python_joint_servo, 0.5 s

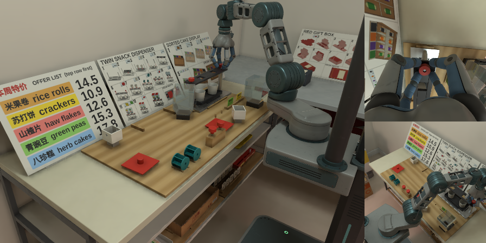R joints 29 -3 27 75 1 78 -167, 596 -277 167, 0 0 -100, -77 64 0, 34, tips 0 -26 157, 26 0 157, 0 26 157, -26 0 157. Torso joints 582. Base. Camera -133 1082 607, 52 -72 -45, -81 -59 2
arm.servo_j([0.515, -0.055, 0.468, 1.306, 0.014, 1.369, -2.918])
arm.gripper.move(0.034)
arm.move_thumb(0.000, -0.026, 0.157)
arm.move_index(0.026, 0.000, 0.157)
arm.move_middle(0.000, 0.026, 0.157)
arm.move_ring(-0.026, 0.000, 0.157)
torso.move(0.582)
base.move(0.000, 0.000, 0.000)

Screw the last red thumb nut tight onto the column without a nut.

arm.servo_j([0.423, 0.070, 0.470, 1.304, 0.017, 1.370, -2.195])
arm.gripper.move(0.029)
arm.move_thumb(0.000, -0.023, 0.156)
arm.move_index(0.020, 0.000, 0.155)
arm.move_middle(0.000, 0.020, 0.155)
arm.move_ring(-0.022, 0.000, 0.155)
